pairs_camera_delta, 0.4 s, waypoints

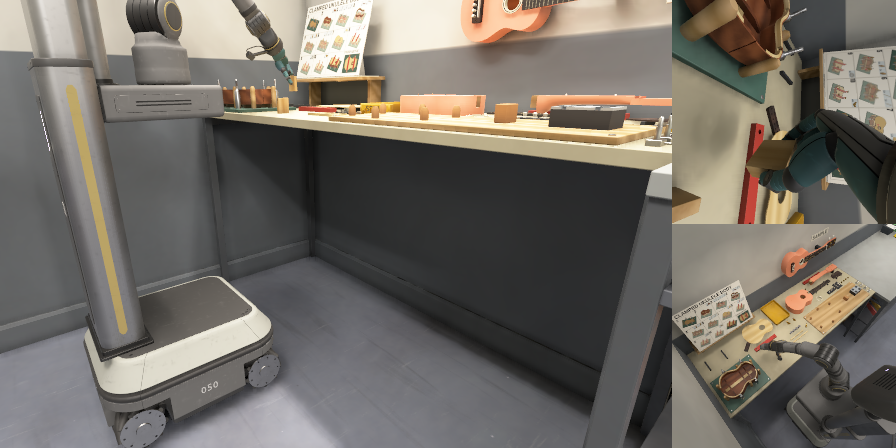R -155 -500 1385, 49 84 23, 10 -32 94, 26, tips 13 12 105, 12 64 105, 5 38 53. Base. Camera 877, -1 -95 -32

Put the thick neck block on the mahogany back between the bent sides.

position x=-65 y=-28 z=+38 rotation rx=+0.4 ry=+19.4 rz=+6.1 grip=-15 thumb thumb_x=+1 thumb_y=+8 thumb_z=-1 index index_x=+1 index_y=-8 index_z=-1 middle middle_x=+0 middle_y=+0 middle_z=+0 | base forward=+0 left=+0 turn_left=+0.0
